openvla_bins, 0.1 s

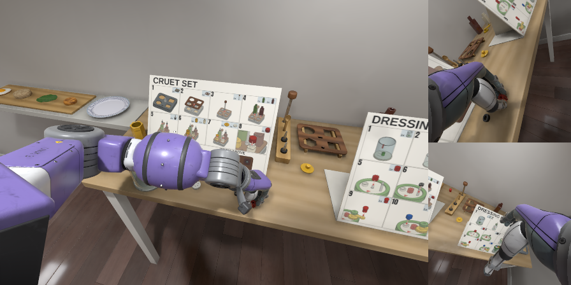R 380 -32 183, 0 74 67, 47 -59 65, 96, tips 15 -12 123, 21 106 124, 4 106 125, -13 107 122. L 115 173 564, 0 74 67, -86 34 -37, 10, tips 15 -31 125, 24 -57 126, 6 -57 126, -10 -40 66. Base. Head 28 42. Camera 1425, 0 -74 -67

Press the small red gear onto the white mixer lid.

128 128 128 128 128 128 255 128 128 128 128 128 128 128 128 128 128 128 128 128 128 128 128 128 128 0 129 123 125 128 131 127 128 131 127 128 128 128 128 128 128 128 128
